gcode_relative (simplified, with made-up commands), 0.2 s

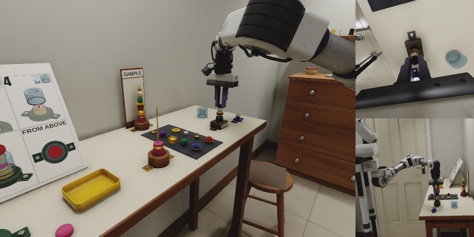R 673 -119 97, 0 0 -100, 97 -24 0, 17. Camera 479 622 291, 44 -84 -32, -89 -46 0

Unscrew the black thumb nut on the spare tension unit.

G91 G1 X0.4 Y-0.2 Z0.1 A-0.2 B0.2 C11.3 S32.0
